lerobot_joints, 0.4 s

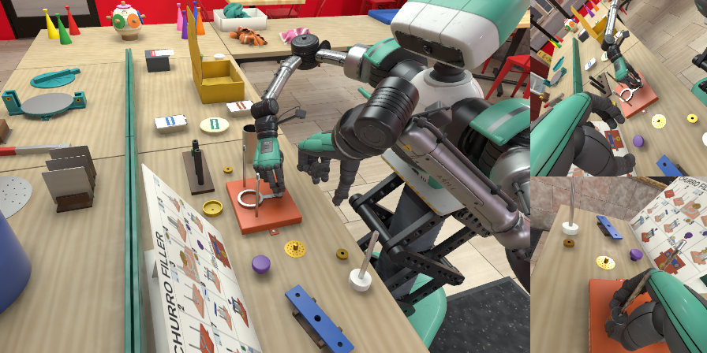R joints 96 64 -99 116 115 -41 -22, 443 -91 64, -22 23 -95, 46 88 11, 18, tips 15 30 124, 23 61 125, 6 65 125, -10 43 56, -22 42 51. L joints 98 57 -54 93 119 -99 -42, 483 217 317, 0 0 -100, -3 100 0, 45, tips 15 -17 124, 23 -77 125, 6 -77 125, -10 -40 66, -21 -39 59. Torso joints 203. Base. Camera 736 607 690, -26 -74 -62, -95 30 4
{"right_j1.pos": 96.4, "right_j2.pos": 64.1, "right_j3.pos": -99.3, "right_j4.pos": 115.6, "right_j5.pos": 115.0, "right_j6.pos": -41.3, "right_j7.pos": -22.3, "right_grip.pos": 19, "right_thumb_x.pos": 15.1, "right_thumb_y.pos": 29.9, "right_thumb_z.pos": 124.0, "right_index_x.pos": 23.3, "right_index_y.pos": 60.9, "right_index_z.pos": 124.9, "right_middle_x.pos": 6.1, "right_middle_y.pos": 64.6, "right_middle_z.pos": 125.2, "right_ring_x.pos": -10.1, "right_ring_y.pos": 43.5, "right_ring_z.pos": 55.6, "right_little_x.pos": -22.0, "right_little_y.pos": 42.0, "right_little_z.pos": 50.9, "left_j1.pos": 98.5, "left_j2.pos": 57.2, "left_j3.pos": -53.5, "left_j4.pos": 92.9, "left_j5.pos": 119.4, "left_j6.pos": -99.0, "left_j7.pos": -41.9, "left_grip.pos": 46, "left_thumb_x.pos": 15.1, "left_thumb_y.pos": -17.1, "left_thumb_z.pos": 124.2, "left_index_x.pos": 23.5, "left_index_y.pos": -76.8, "left_index_z.pos": 125.1, "left_middle_x.pos": 6.3, "left_middle_y.pos": -76.7, "left_middle_z.pos": 125.1, "left_ring_x.pos": -9.7, "left_ring_y.pos": -39.9, "left_ring_z.pos": 66.3, "left_little_x.pos": -20.9, "left_little_y.pos": -39.5, "left_little_z.pos": 59.3, "t1.pos": 202.8, "forward.pos": 0.0, "left.pos": 0.0, "turn_left.pos": 0.0}

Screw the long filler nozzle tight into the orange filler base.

{"right_j1.pos": 94.8, "right_j2.pos": 63.9, "right_j3.pos": -99.5, "right_j4.pos": 115.1, "right_j5.pos": 114.9, "right_j6.pos": -40.2, "right_j7.pos": -23.6, "right_grip.pos": 3, "right_thumb_x.pos": 15.3, "right_thumb_y.pos": 42.5, "right_thumb_z.pos": 120.5, "right_index_x.pos": 22.7, "right_index_y.pos": 58.1, "right_index_z.pos": 123.8, "right_middle_x.pos": 5.8, "right_middle_y.pos": 54.9, "right_middle_z.pos": 121.3, "right_ring_x.pos": -10.2, "right_ring_y.pos": 43.7, "right_ring_z.pos": 55.3, "right_little_x.pos": -21.6, "right_little_y.pos": 42.0, "right_little_z.pos": 51.0, "left_j1.pos": 98.5, "left_j2.pos": 57.2, "left_j3.pos": -53.5, "left_j4.pos": 92.9, "left_j5.pos": 119.4, "left_j6.pos": -99.0, "left_j7.pos": -41.9, "left_grip.pos": 47, "left_thumb_x.pos": 15.3, "left_thumb_y.pos": -16.4, "left_thumb_z.pos": 124.0, "left_index_x.pos": 23.3, "left_index_y.pos": -76.7, "left_index_z.pos": 124.9, "left_middle_x.pos": 6.0, "left_middle_y.pos": -77.2, "left_middle_z.pos": 124.8, "left_ring_x.pos": -9.8, "left_ring_y.pos": -39.9, "left_ring_z.pos": 66.5, "left_little_x.pos": -20.7, "left_little_y.pos": -39.5, "left_little_z.pos": 59.3, "t1.pos": 202.8, "forward.pos": 0.0, "left.pos": 0.0, "turn_left.pos": 0.0}
